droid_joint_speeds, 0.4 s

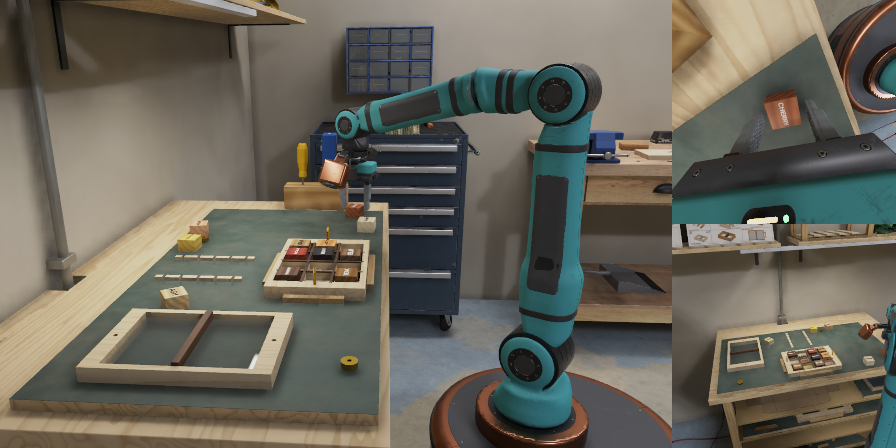R joints 36 -5 110 0 75 -106, 498 -313 51, 0 0 -100, -94 33 0, 58. Base. Camera 443 1218 466, 7 -95 -29, -100 -7 -1

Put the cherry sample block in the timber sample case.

[0.00, 0.00, -0.02, 0.00, 0.02, 0.00, 0.64, 0.000, 0.000, 0.000]
